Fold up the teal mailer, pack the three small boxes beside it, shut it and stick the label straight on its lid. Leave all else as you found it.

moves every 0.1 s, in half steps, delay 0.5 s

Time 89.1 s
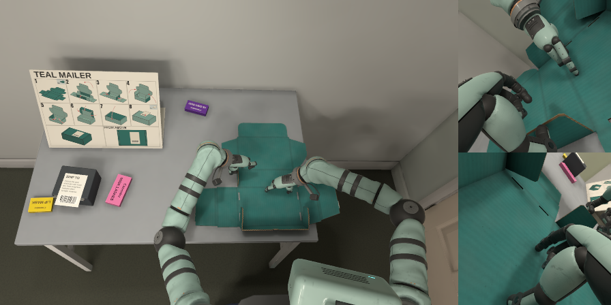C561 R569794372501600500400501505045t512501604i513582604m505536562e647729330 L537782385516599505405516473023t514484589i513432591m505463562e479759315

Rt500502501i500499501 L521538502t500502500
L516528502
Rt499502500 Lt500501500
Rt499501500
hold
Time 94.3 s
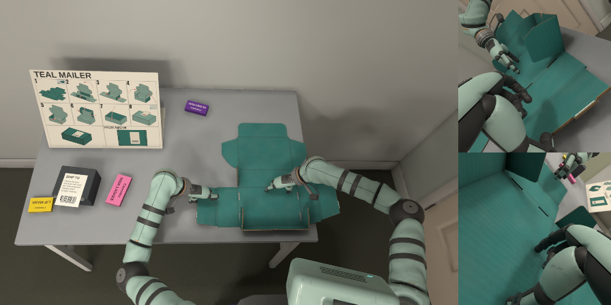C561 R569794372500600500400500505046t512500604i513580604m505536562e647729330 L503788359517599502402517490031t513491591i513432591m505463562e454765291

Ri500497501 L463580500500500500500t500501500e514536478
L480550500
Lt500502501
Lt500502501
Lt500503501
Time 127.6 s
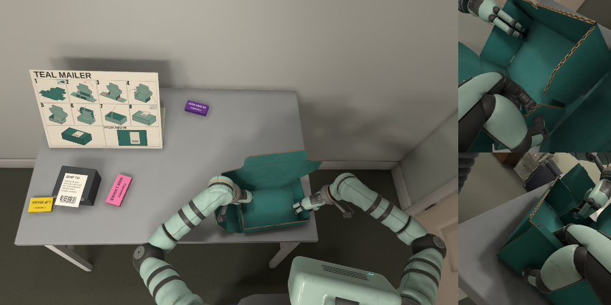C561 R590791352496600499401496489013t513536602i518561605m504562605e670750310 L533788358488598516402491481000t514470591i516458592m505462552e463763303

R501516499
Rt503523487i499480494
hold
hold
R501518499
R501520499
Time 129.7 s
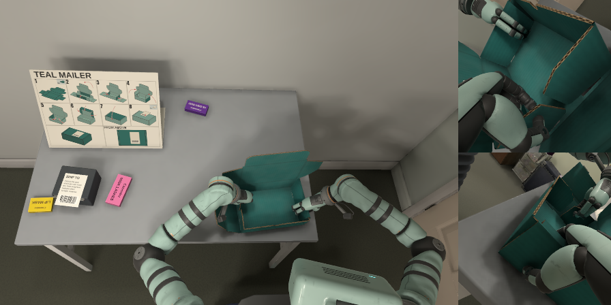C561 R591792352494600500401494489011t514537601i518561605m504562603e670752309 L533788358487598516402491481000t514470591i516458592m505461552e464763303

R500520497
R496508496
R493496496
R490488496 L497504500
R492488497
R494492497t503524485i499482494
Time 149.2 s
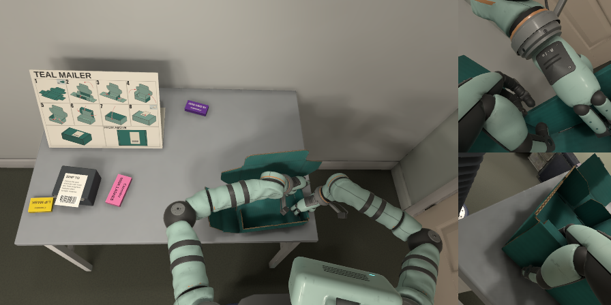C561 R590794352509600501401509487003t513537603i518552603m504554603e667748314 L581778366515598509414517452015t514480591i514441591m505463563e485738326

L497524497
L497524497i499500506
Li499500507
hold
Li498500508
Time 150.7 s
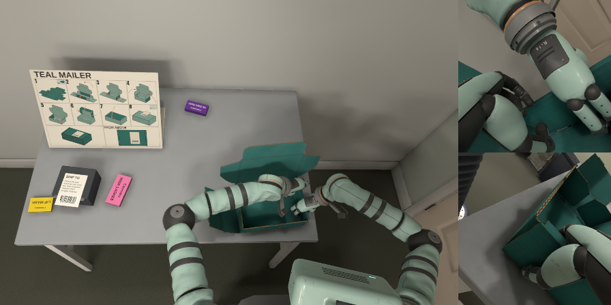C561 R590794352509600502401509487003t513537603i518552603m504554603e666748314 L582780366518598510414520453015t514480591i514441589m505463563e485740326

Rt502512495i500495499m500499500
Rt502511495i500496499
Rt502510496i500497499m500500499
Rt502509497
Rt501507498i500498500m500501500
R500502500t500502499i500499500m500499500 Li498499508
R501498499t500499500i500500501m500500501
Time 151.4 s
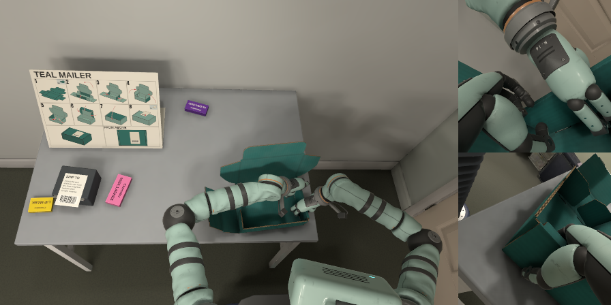C561 R590794352510600502401510487005t512536603i517553604m503554604e666748314 L582780366518598510414521453015t514480591i514442589m505463563e485740326

R503494497499500504500i500501500m500501500 Li499499508
R503488494498500510500t500498500i500502500m500502500
R506474492498504513500t500498500i500502500m500503500
R507462490497508514500t500492500i500506500m500506500
R504450493498514513500t500482501i500514501m500511501
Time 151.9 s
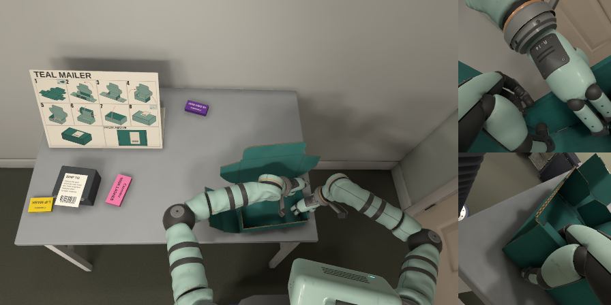C561 R590794351510599502401510486007t512535604i517553604m503555604e666748314 L582780366518598510414521452015t514480591i514442589m505463563e485740326

R504442496498522510500t501477501i500519501m500516501
R504440496499528507500t501479501i500516501m500515501
R503446497500532506500t500487500i500508500m500508500
R501462499500536503500i500501500m500502500
R501480499500536503500i500497500m500498500
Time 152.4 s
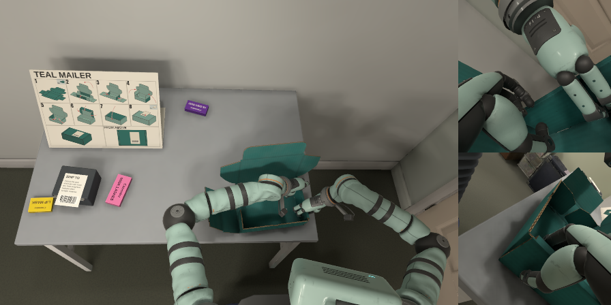C561 R590787349500600500400500491017t512530604i517559604m503560604e671747311 L582780366518598510414521452015t514480591i514442589m505463563e485740326

R503488497500536503500 Li498498508
R501488496499536501500
R500490494499536501500
R499494496501536501500
R497496494503536503500 Li498497508
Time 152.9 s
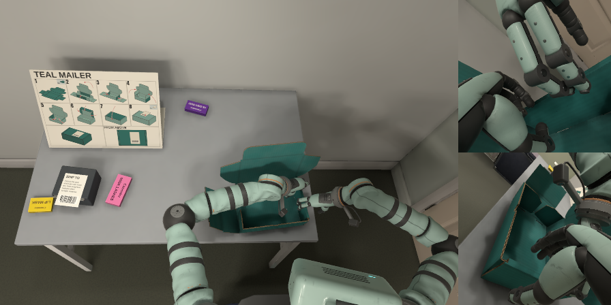C561 R591773348495600502402495521056t512507605i517576606m503575605e678739307 L582780366518598510414521452015t514480591i514442589m505463563e485740326

R497496494504536504500
R496498496506536506500
R496500496506536506500
R496502496507536504500
R494502494507534504500
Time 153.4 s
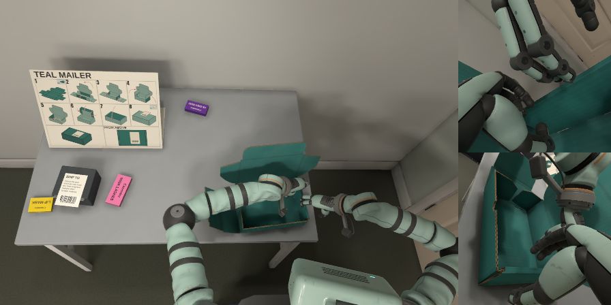C561 R591771346494600505416492553054t512506605i517573606m503573605e681735305 L582780366518598510414521452015t514480591i514442589m505463563e485740326

R492502494507534504500e480534511
R492504494507536504500
R493504496506536506500
R494504497506536506500
R494506497507534504500e457552514
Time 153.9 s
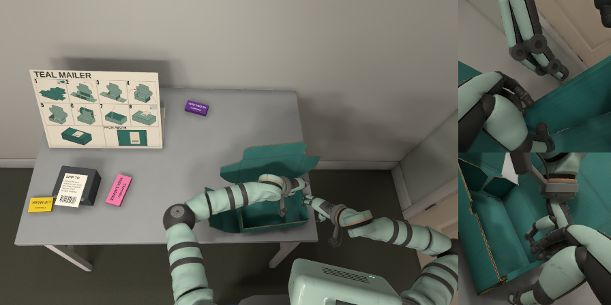C561 R590771345492599513439485578054t512506605i517573606m503573605e680738305 L582780366518598510414521452015t514480591i514442589m505463563e485740326

R494508497507532504500e449580499 Li498496508
R496518499504520501500e463568488
R497528500e485536487
R499520501500502500500e497514494
Re499502499
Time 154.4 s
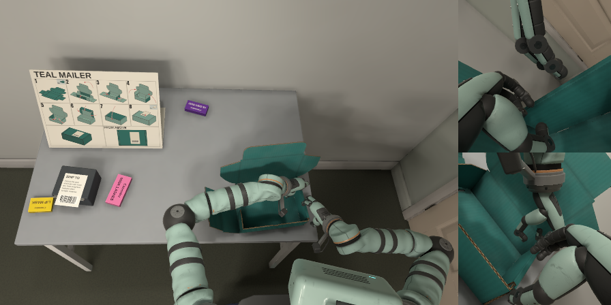C561 R588772343493597523470477592054t512506605i517573606m503573605e673747309 L582780366518598510414521453015t514480591i514442589m505463563e485740325

R500500503
hold
hold
hold
R503500503
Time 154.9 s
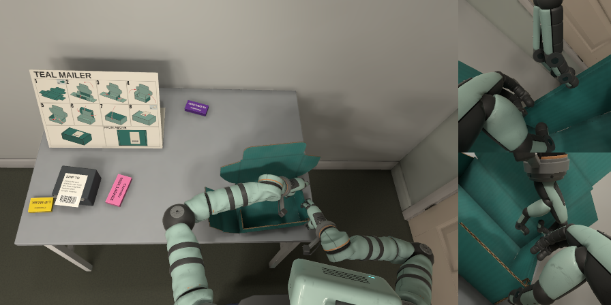C561 R587776343495596526482474595054t512506605i517573606m503573605e666761307 L582780366518598510414521453015t514480591i514442589m505463563e485740326

R504502504 Li499497508
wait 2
R494500508
R489500517
R490502518
R496506518
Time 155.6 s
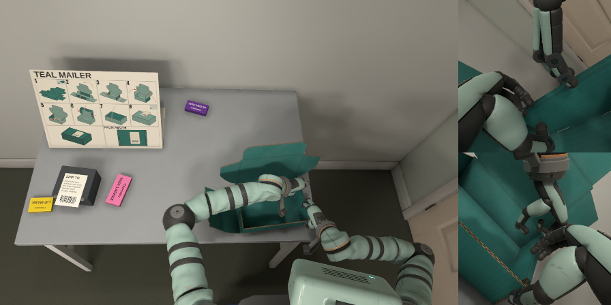C561 R588777343495596526482474595054t512506605i517573606m503573605e666760307 L582780366518598510414521453015t514480591i514442589m505463563e485740325

R500510514t501501500
R500514508 Li499497508
R501516504t501503500 L499534499
R501520501t501506500i500498500m500498500
Rt501513500i500493500m500495501
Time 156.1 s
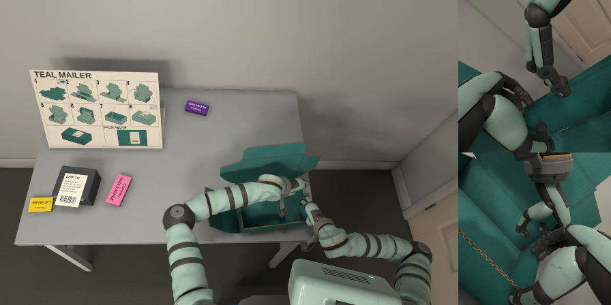C561 R586777346495597526482474595056t512505605i517573606m503573605e664761308 L582780366518598510414521453015t514480591i514442589m505463563e485740325

R501516504t501518499i500489499m500492501
Rt501513499i500493499m500493501
Rt501510499m500491501
Rt501508499i500501500 L500532500t500503500i498494507
R503516506t500504500i500504501m500493502 L500522500t500505500i498491507
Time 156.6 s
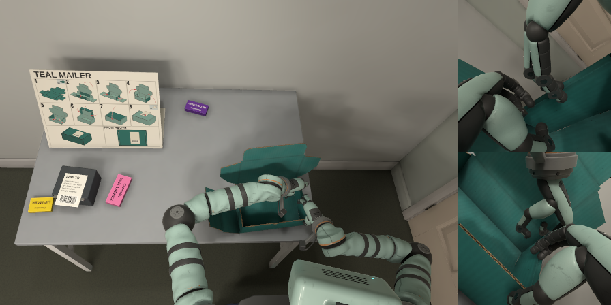C561 R586778347495596527482472594056t512505604i517573606m503574604e665761307 L581780366518598510414520453015t514480591i514442590m505463563e485740325

R504518504t500499500i500508501m500497502 L500508500t500504500i498490507
R504520501t500495500i500510500m500500502 L497490500i498489506
R504520501t500495500 L490474501
R503520500492500500500t500495500m501500503 L463460494499502501500i499493500
Rt500498500 L434454481500506500500i501503496
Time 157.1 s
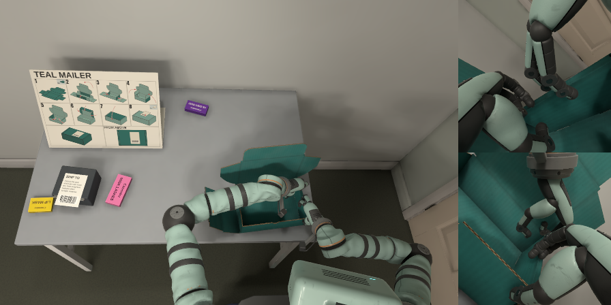C561 R585779347495596528482471594048t513509604i517564605m503575603e665761307 L581780366518598510414520452015t514481591i514441591m505463563e485740325

Rm500500504 L418452474501508499500i501506495
Rm500499504 L411452475500508497500i501505496
R501520504492500500500m499499505 L408452475500508497500
Rm499498505 L410456474500510497500
R503520503 L407470471500510497500
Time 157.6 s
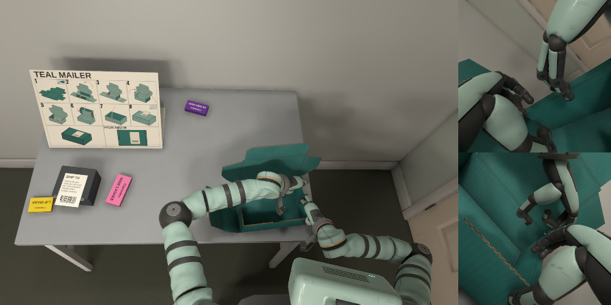C561 R586779347495596529482471594059t512504605i517575605m504576602e665762307 L577775365516598509414518453025t514484591i512430597m505463563e481736325

L404482468500508497500
L401490465500508497500
L401494465499510499500
L403494464499510499500
L404494465500508497500
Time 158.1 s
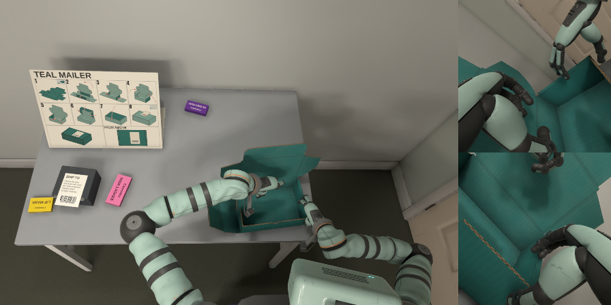C561 R586779347495596529482471594060t512503604i517575605m504576604e665762307 L553762358519598509411521460022t514485591i513436592m505463563e457727314

Rm499499504 L403500466500508497500
L403508466500510497500
L403518469500510497500
Rm499499503 L406528472500508497500
L411540475499508499500
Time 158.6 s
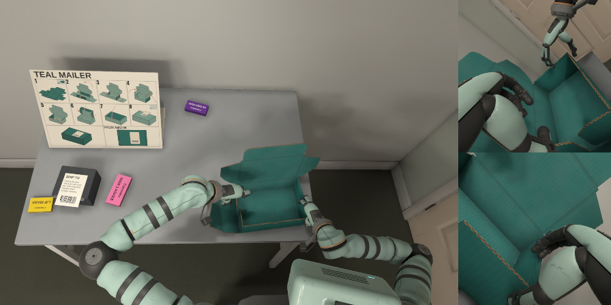C561 R586778346495595529482470594059t512503604i517575605m504576605e665762307 L525758348523597508409525467022t514485591i513436592m505463563e438722291

L422552478499510499500e493512465
Rm499499502 L448562487500510497500e492558477
L470568495501508499500e494578489
L486558500500504500500e499568493
Rm500499502 L496540501500502500500e503554500
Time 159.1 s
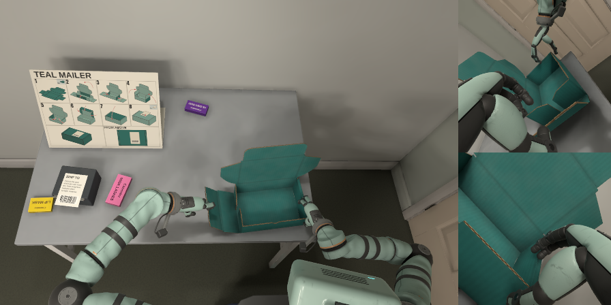C561 R586778346495595530482470594060t512503604i517575605m503576606e665762307 L498762338528596508408529475022t514485591i513436592m505463563e431714269

L501520501e503532500
hold
hold
hold
hold
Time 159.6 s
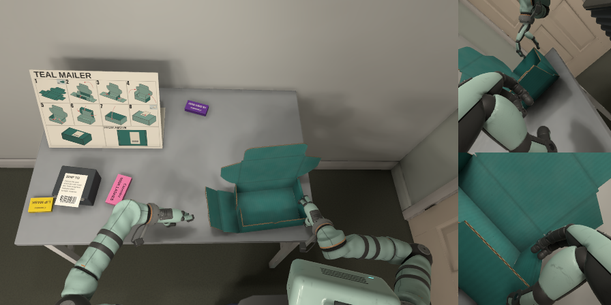C561 R586778346495595530481470594060t512503604i517575605m503576605e665762307 L484778335531595506407531481022t514485591i513436592m505463563e429727263

L503500503
L504500504
Rm500498503 L506500506
hold
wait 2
Lt500501502i500498503m500500502
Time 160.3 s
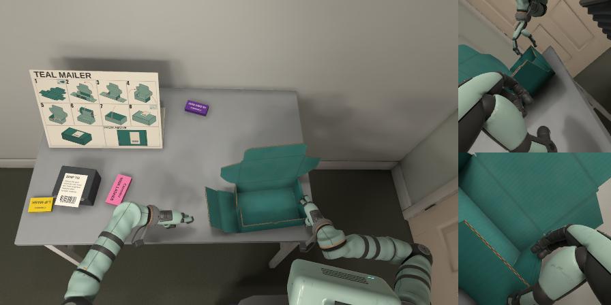C561 R586778346495595529482470594060t512503604i517575605m503576605e665762307 L484781335531595507407531482022t514485591i513436592m505463563e429731263

Lt502507509i500490510m499498516
Rm499498503 Lt502516513i502481513m498482534
Lt499523510i504479509m498460539
Li504488503m499450526
Li503494499m500467509
Lt499505499m500481500
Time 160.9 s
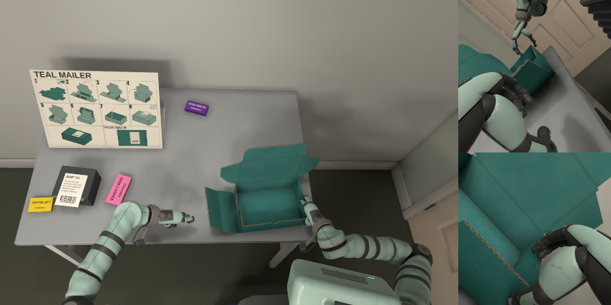C561 R586778346495595529482470594060t512503604i517575605m504576605e665762307 L485781335531595507407531482023t514485592i513435594m505463564e429732263

hold
Lm500495500
hold
hold
R504522501 L523494506499500501500
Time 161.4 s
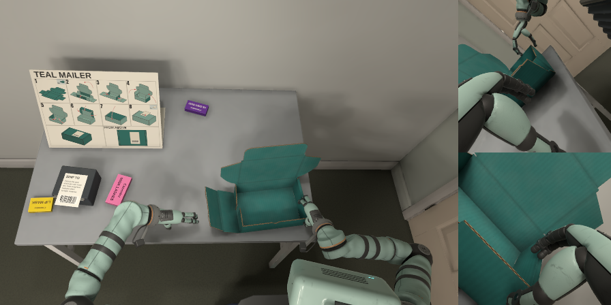C561 R586778346495595529482470594060t512503604i517575605m503576605e665762307 L485781335531595507407531482080t513509604i517413605m503416606e429732263

R504522499 L548486509497502506500
L569468513498502510500
Rm500496502 L582452515497500511500
L575454514
Rm500495502 L564466511
R501522501 L561478511501500499500
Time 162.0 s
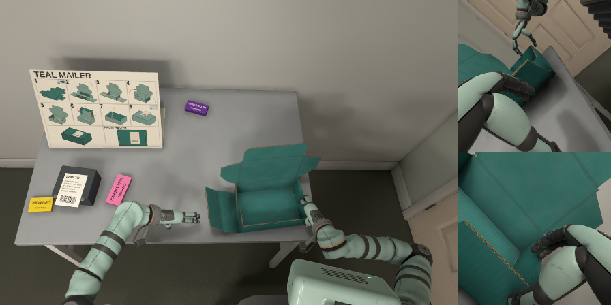C561 R586778346495595529482470594060t512503604i517575605m503576605e665762307 L486781335530595506407531482080t513511603i518411604m503410605e430732264

Rm499494502 L562484512501500496500
L566494511501500493500
Rm500493502 L568504512502500490500
L564514511503500489500
Rm500492502 L555520511503500489500
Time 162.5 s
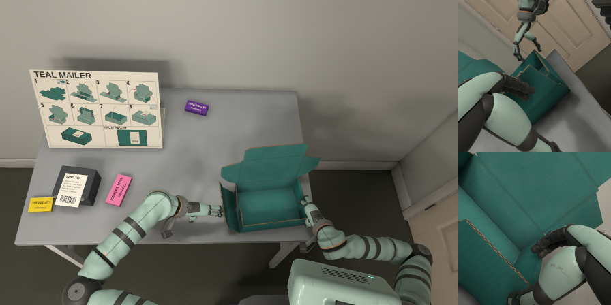C561 R586779346495595529482470594060t512503604i517575605m504577605e665762307 L505771338524597504405524482080t513511603i518411604m503410605e432731275

L534514506501500493500
hold
Rm500492502 Lm500497499
Rm500491502 Lm500496499
hold
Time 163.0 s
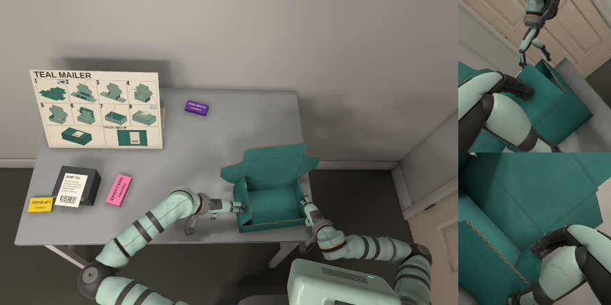C561 R586779346495595530482470594060t512503604i517575605m503577605e665762307 L523771341530595506407531482080t513511603i518411604m503411605e437739285

Lm500496500
Rm500490502 L504500501500500500500t500494501i500504501m500501500
L517510506501502493500t500488501i500512501m500508500
L531522509503504483500t500484501i500516501m500512500e516540504
Rm500489502 L532524507500502492500t500487500i500514500m500513500e515528510
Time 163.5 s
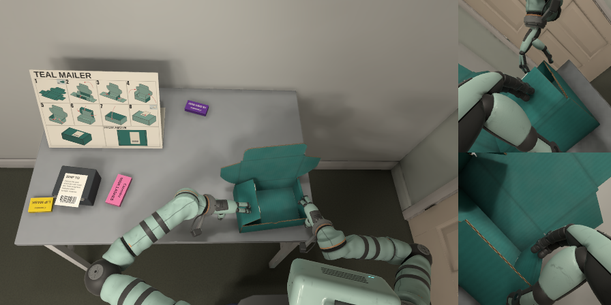C561 R586779346495595529482470594060t512503604i517575605m503577605e665762307 L527773342534594506408534483080t513511603i518411604m503412605e439742287

L525518506499500507500t500488500i500507500m500513500
L518512504498500513500t500494500i500506500m500511500
Rm499489502 L517512503497500514500t500495500i500505500m500505500
Rm499488502 L516512504496500516500m500505500
L514510503497500517500t500497500i500501500m500500501
L514510503497500520500t500493499i500503500m500501500
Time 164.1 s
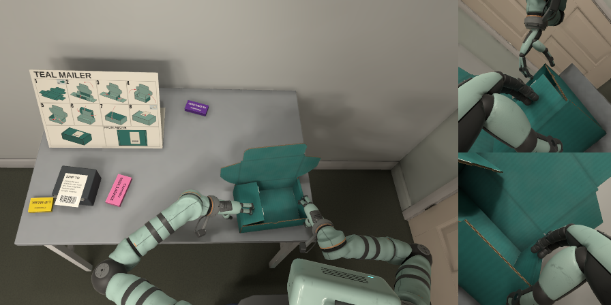C561 R586779346495595530482470594060t512503604i517575605m504577605e665762307 L533776343540592507410540484056t513495604i518427605m503423605e442748288

Rm500488502 L514512503495500524500t500493499i500504500m500501500
Rm500487502 L511518503497500520500t500502500i500500501m500503500
L507526501497500511500m500502500
Rm500487501 L501528501499500507500i500497500
L499524501t500502501i500498500
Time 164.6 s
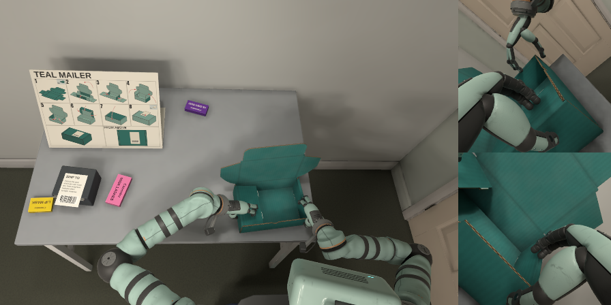C561 R586779346495595530481470594060t512503604i517575605m503577605e665762306 L536780343526596505405527484043t513488604i518433605m503431605e445745295

L497520500500500503500t500501500
Rm500487501 L496516499t500499500
L496514499500500503500t500499500
Rm500486501 L496512501i500501500
Lm500501501
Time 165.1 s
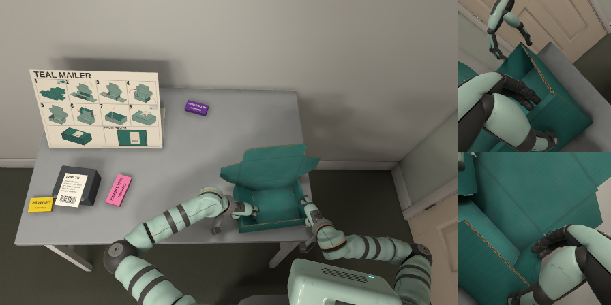C561 R586778346495595530481470594060t512503604i517575605m504577606e665762307 L537786344514599503402514483043t513489604i518433605m503433605e448744300

L500502500499498501500
Rm499486500
Li500502500
Lt500498500i501500500
L501502501499502507500t500493500i500500499
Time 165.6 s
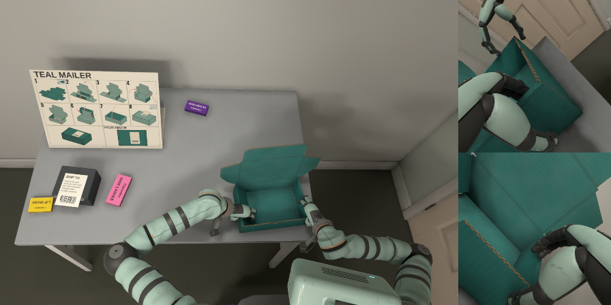C561 R586778346495595530481470594060t512503604i517575605m504576605e665762307 L535790343512599503402513483044t513489605i518432606m503432605e448746299

L503504500497502511500t500488500i500499500
L503504500497500514500t500489500
Rm500485501 L500504500497500514500t500500499i500502500m500502499
L499502501497500514500t500500499i500505500m500503499
L499502501497498514500t500496498i500508499m500504499
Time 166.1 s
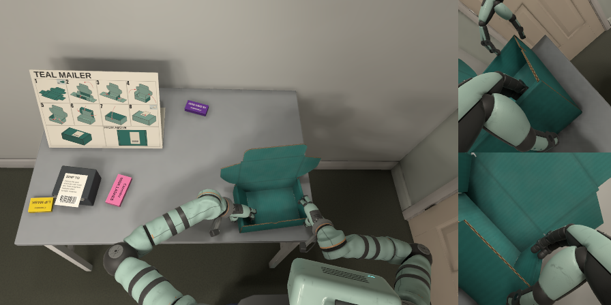C561 R586779346495595530481470594060t512503604i517575605m503576605e665762307 L535790343511599502402511483043t513488605i518432606m503432606e448746299

L499502501497500514500t501494498
L499500501497500514500t501493499i500507499m500505500
L497500500498500513500t500495499i500507499m500505500
L497500500498500513500
L497500500498500510500
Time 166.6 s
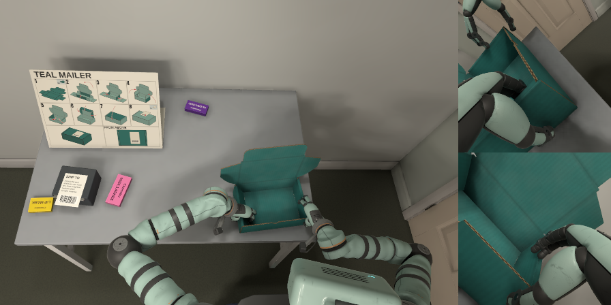C561 R586779346495595530481470594060t512503604i517575605m503576605e665762307 L534791343498600500402498483034t513480604i518434605m503434605e450743303

Rm499484501 L497500500499500507500m500505499
Li499507499
hold
hold
L496500499t501494499i500509499m500506499
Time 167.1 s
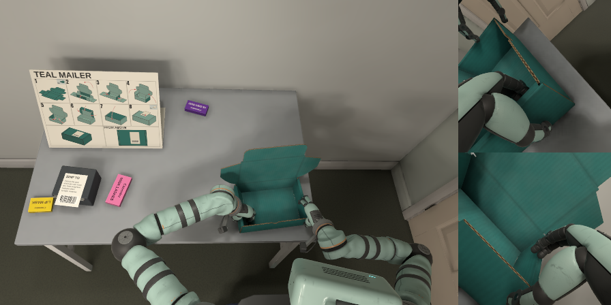C561 R586779346495595530481470594060t512503604i517575605m504576605e665762307 L534791343487599498402487483025t513474603i518436605m503436605e453740307

Rm499483500 L494498500t502483494i500517497m501510498
Lt503475488i499523493m501514496
L497500500i499524493m501515496
Lt503475488i499525492m500516495
Lt503475488m500513496
Lt503476489
Lt503477488i500514495m500505499
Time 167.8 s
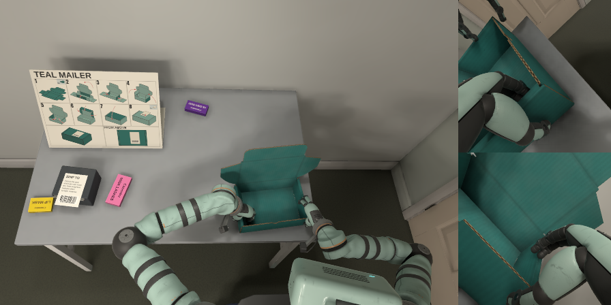C561 R586779346495595530481470594060t512503604i517575605m504576605e665762307 L533791343485599498403485483023t513472603i518437605m503436605e453739308

L506500500m500506499
L506504500t503476487i500515495m500507499
L506510500t504475486i499516493m500508498
L506514500
L503518500
L503522500i500516493m501507497
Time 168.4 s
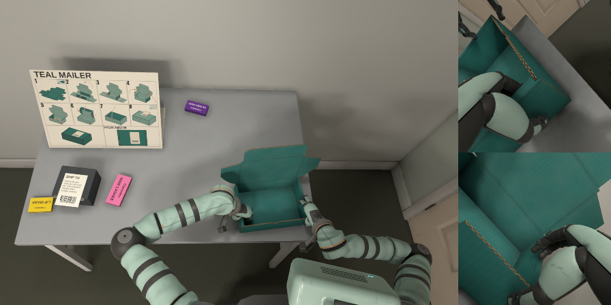C561 R586779346496595530481470594060t512503604i517575605m503576605e665762307 L532791343485599498403484483004t513466601i517449603m504448602e453739307

Rm501482500 L503524500
hold
hold
L501520499
Rm500481499
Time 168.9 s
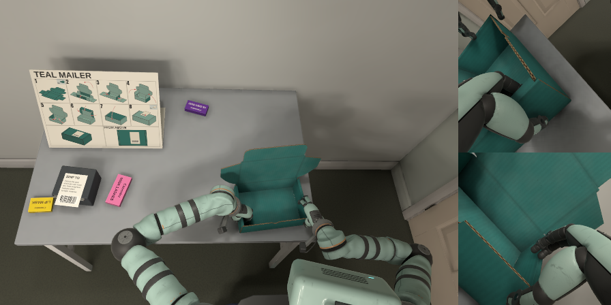C561 R586779346495595530481470594060t512503604i517575605m503577605e665762306 L532792343485599498403485483004t513466602i517450603m503449603e453740307

L501522499
L501526499
L500528497
Rm500481499
hold
L499524499
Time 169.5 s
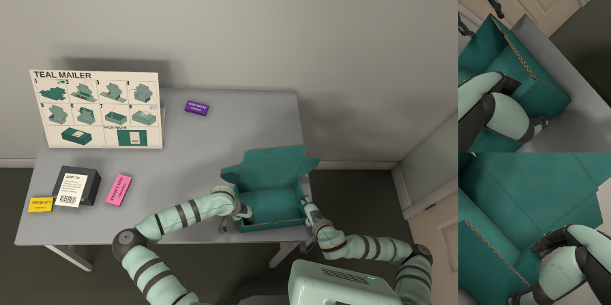C561 R586779346495595530482470594060t512503604i517575605m504577605e665762306 L533792343485599498403485482003t514468602i520452602m504451602e453740307

hold
Rm500480499
Rt500496500i500504500m500484500 Lt502481491i498508497m500503499
Rt500495500i500506500m500487501 Lt500495499i499502500m500501500
R501520499 L499520499t500501500i500499500m500499500
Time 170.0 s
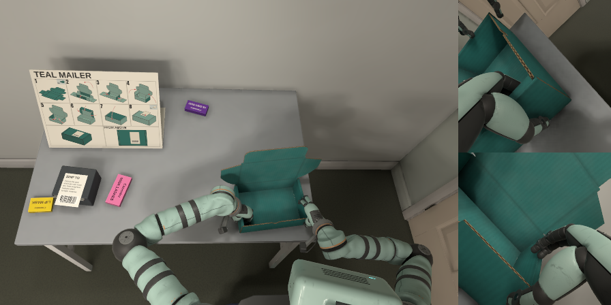C561 R586779346495595530481470594060t512503604i517575605m504576605e665762307 L533793343485599498403485482003t514468602i519453602m504452601e453740307

R500516500m499488501 L499514499t500501500i501499500m500498500
R499514501m499489501 L499504499t501501499i501498500m500498500
R499510501m499490501 L499500499t500502500i501497501m500497501
R499506501m500492501 L499498499t500510501i501490503m500492502
R499504499m500494501 L500494497t499519502i501480504m500485503
R500500497m501496501 L501492499t499524501i499470502m500481503
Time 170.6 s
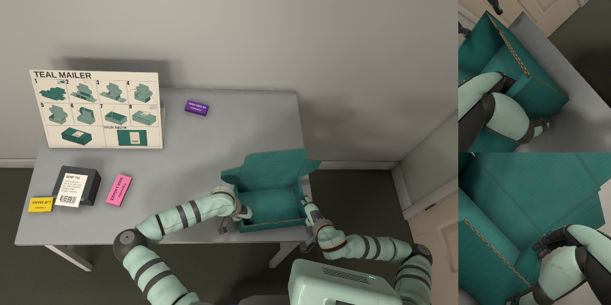C561 R586779346495595529481470594067t512499604i517581605m504577605e665762307 L533794343485599498403485483006t513470603i519452602m504451601e454741307

R500494497m501498501 L501490499t499521501i499464499m499479502
R500484497m501499501 L503482497i498465496m499485501
R506468497m500504500e501480513 L503460497i495474493m499492500
R510460499499496499500m500508499 L500436497i498502501
R510462499497482497500m500508498 L500420497i500515504
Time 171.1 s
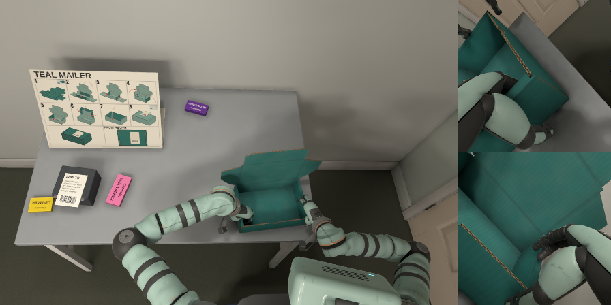C561 R586778347495596527482473594066t512498604i517581605m503574606e664762308 L533793343485599498403484483029t513483604i520442604m504439604e453740307

R511466497494470497500 L499412499i502517505
R514472497494466497500 L492414497500498494500
R518476496496466496500m500501500 L473424495502494490500
R521480496496466496500 L439450492503494489500
R523484495494466497500 L411472489502494487500
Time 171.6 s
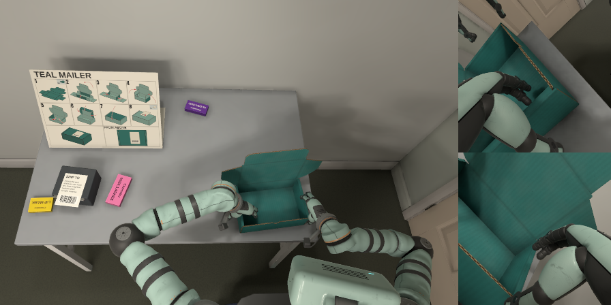C561 R587771347495597525478475594068t512498604i517581605m503577606e665758310 L533782343485599498403484483073t512500605i516408602m503422605e452735308

R527486493494466497500 L398486488502494487500
R531490492496466496500 L397492489502494490500
R534492492496466496500 L398494490502494490500
R535492493494466497500 L401492490502494490500
R535492493496466496500 L407492490503494492500
